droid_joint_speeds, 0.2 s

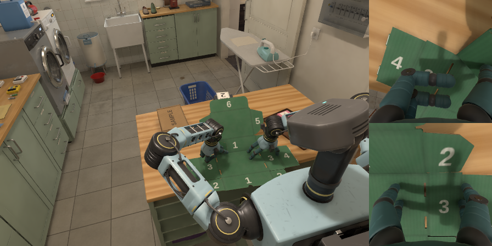R joints 110 36 -122 109 -96 63 -10, 489 -137 909, 25 -3 -97, -12 -99 0, 112, tips 19 -66 131, 19 66 131, -19 67 131, -19 -66 131. L joints 112 30 -123 98 -82 65 -9, 513 136 925, 15 5 -99, 31 -95 1, 54, tips 18 92 115, 19 21 85, -19 21 85, -19 94 114. Torso joints 683. Base. Camera -217 365 1756, 78 -14 -62, -23 -97 -8

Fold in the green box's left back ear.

[0.00, 0.00, 0.00, 0.00, 0.00, 0.00, 0.00, 0.00, 0.000, 0.000, 0.000, 0.000, 0.000, 0.000, 0.000, 0.000, 0.000, 0.000, 0.000, 0.000, -0.16, -0.06, 0.05, -0.20, -0.01, -0.16, -0.10, 0.51, 0.000, 0.006, 0.000, 0.000, 0.000, 0.000, 0.000, 0.000, 0.000, 0.000, -0.007, 0.002, 0.000, 0.000, 0.000, 0.00]
